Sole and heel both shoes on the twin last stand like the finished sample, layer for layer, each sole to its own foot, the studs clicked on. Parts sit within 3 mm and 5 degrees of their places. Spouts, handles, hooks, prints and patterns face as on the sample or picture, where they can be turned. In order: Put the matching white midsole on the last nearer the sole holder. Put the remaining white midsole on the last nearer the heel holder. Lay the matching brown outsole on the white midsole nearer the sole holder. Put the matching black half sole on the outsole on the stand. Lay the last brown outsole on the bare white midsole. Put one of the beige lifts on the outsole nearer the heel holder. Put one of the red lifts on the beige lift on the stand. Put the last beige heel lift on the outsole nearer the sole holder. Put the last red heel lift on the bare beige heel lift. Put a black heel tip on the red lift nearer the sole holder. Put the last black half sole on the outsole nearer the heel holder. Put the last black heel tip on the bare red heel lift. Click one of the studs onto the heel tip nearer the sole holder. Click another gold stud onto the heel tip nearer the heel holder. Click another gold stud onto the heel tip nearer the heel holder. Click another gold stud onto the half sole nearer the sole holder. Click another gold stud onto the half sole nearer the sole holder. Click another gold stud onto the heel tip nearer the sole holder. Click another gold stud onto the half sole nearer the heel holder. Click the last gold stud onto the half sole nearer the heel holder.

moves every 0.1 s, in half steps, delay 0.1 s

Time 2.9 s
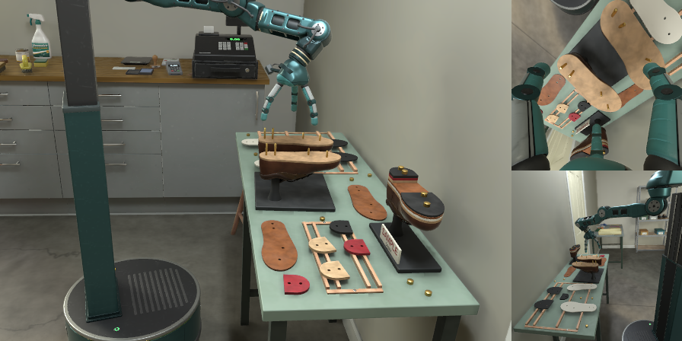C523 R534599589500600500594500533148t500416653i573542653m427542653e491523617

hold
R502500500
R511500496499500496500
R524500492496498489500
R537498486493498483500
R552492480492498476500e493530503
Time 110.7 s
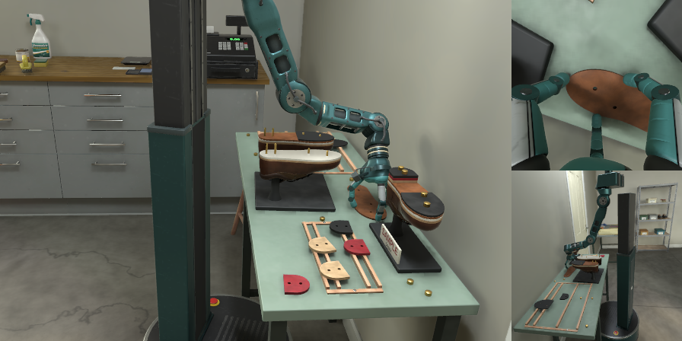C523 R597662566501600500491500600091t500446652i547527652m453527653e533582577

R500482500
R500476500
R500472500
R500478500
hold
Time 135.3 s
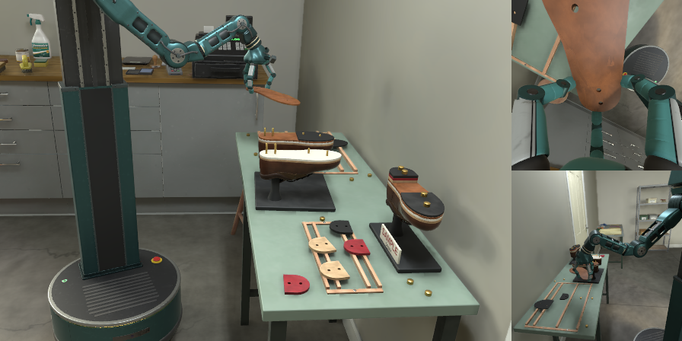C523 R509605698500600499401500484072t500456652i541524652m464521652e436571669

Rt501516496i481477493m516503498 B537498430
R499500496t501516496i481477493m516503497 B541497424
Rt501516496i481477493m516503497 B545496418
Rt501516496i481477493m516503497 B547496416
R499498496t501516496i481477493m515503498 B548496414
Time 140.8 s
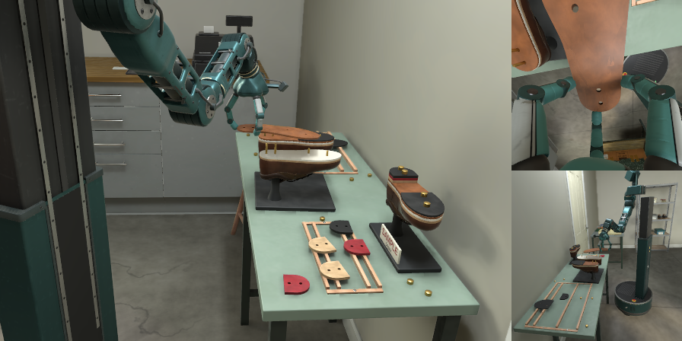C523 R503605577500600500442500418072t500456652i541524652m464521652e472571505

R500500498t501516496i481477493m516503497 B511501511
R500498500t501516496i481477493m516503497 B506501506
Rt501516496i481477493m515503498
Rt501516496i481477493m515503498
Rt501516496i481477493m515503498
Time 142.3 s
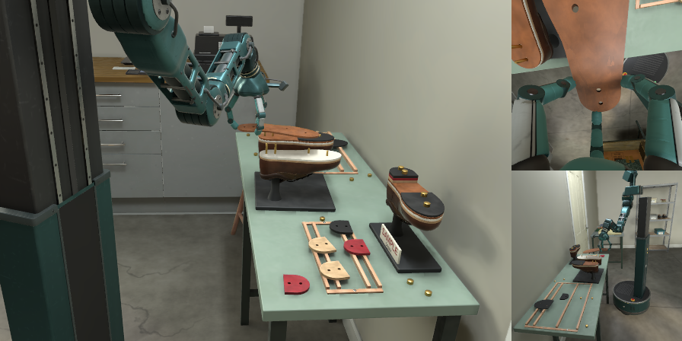C523 R504605578500600500446500416072t500456652i541524652m464521651e475571504

R550518504501506494500t501516496i481477493m516503498
R568536505501508494500t501516496i481477493m516503498
R566538503501508494500t501516496i481477493m516503498
R550528502501506494500t501516496i481477493m516503498
R528514503501504496500t501516496i481477493m516503498
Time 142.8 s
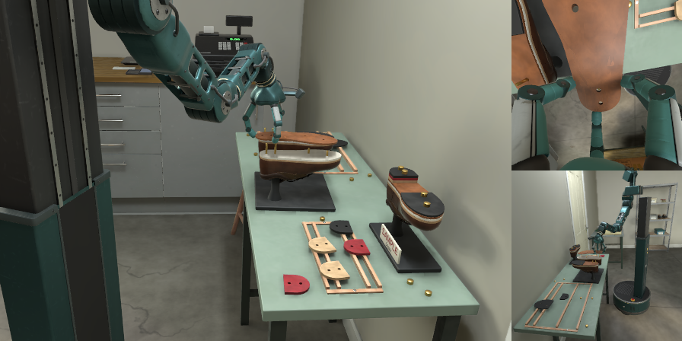C523 R518612579504600500441503420072t500456652i541524652m464521652e480569505

Rt501516496i481477493m516503498
Rt501516496i481477493m516503497
Rt501516496i481477493m516503497
Rt501516496i481477493m516503497
Rt501516496i481477493m516503498
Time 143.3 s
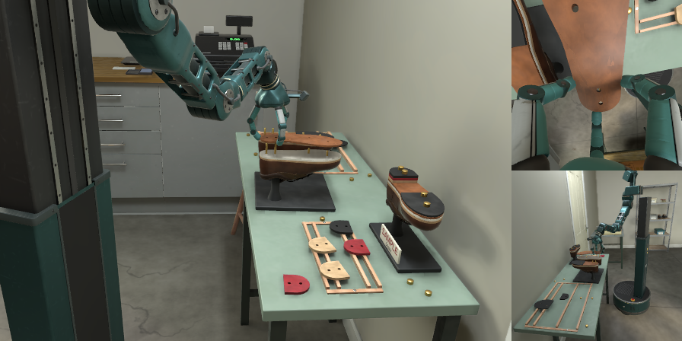C523 R520613579506600500440503420072t500456652i541524652m464521651e482568505

R500502498t501516496i481477493m515503498
R498508498t501516496i481477493m515503498
R498514500t501516496i481477493m516503498
R500518500t501516496i481477493m516503498
R500514500t501516496i481477493m516503498
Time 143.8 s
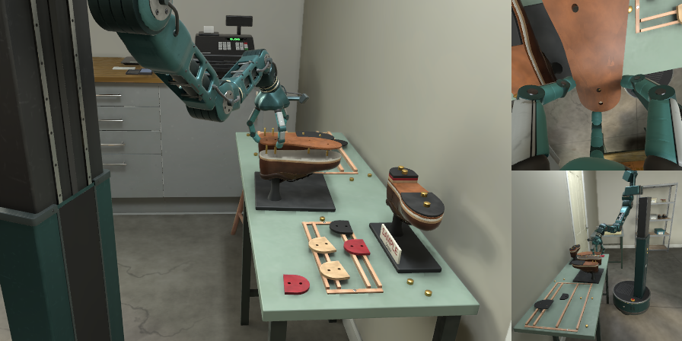C523 R520615579506600500440503420072t500456652i541524652m464521652e481569505

R500508500t501516496i481477493m516503497
Rt501516496i481477493m516503497
R500498500t501516496i481477493m516503497
Rt501516496i481477493m515503498
R500502500t501516496i481477493m515503498
R500512500t501516496i481477493m515503498
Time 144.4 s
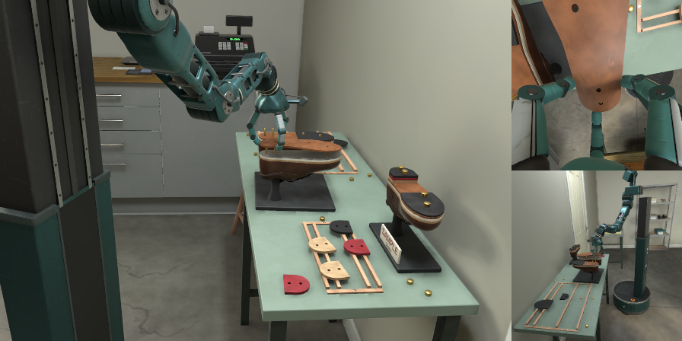C523 R520617579506600500440503420072t500456652i541524652m464521651e481569505

R500520500t501516496i481477493m516503498
R500524498499500504500t501516496i481477493m516503498
R502524500499500506500t501516496i481477493m516503498
R502522500501500508500t501516496i481477493m516503497
R502518500501500508500t501516496i481477493m516503497
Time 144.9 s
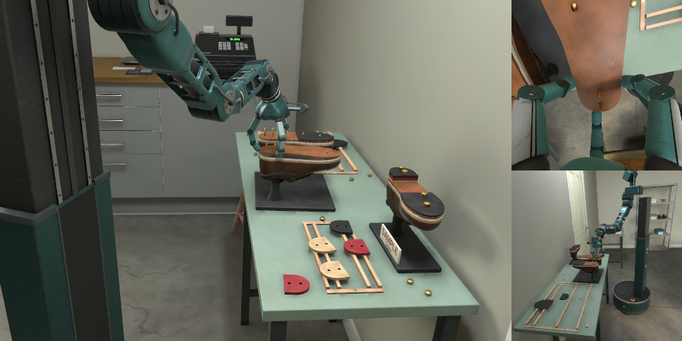C523 R520622579503600500440502420072t500457652i541524652m464521652e482568505

Rt501516496i481477493m516503497
R500502498t501516496i481477493m516503498
Rt501516496i481477493m516503498
Rt501516496i481477493m516503498
Rt501516496i481477493m516503497
Rt501516496i481477493m516503497
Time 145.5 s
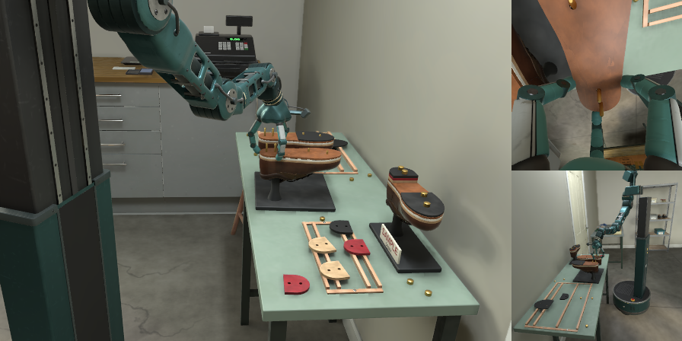C523 R520624579499600500440500420072t500457652i541524652m464521652e483568505

R500502500t501516496i481477493m516503497
Rt501516496i481477493m516503498
Rt501516496i481477493m515503498
Rt501516496i481477493m515503498
Rt501516496i481477493m516503498
Rt501514497i483481495m513502498
Rt500506499i493492499m505501500
Rt500499500i501500500m499500500
Rt500499500
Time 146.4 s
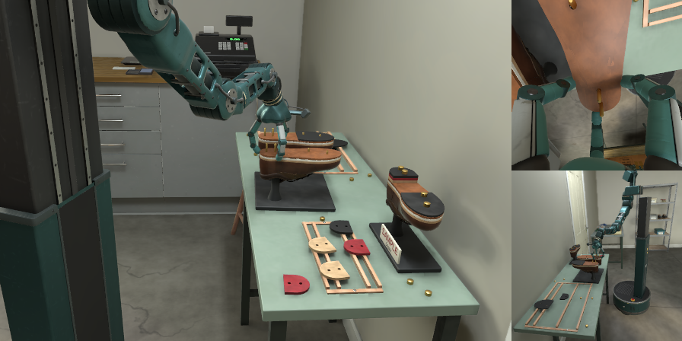C523 R520624579499600500440500420072t500456652i542524652m464521651e483568505

Rt500498500i501500500m498501500
Rt500498500i501501500m498501500
R500500500500500502500t500495500i503502500m496503500
Rt500492500i506504500m492505500
R500500500500500500500i505503500
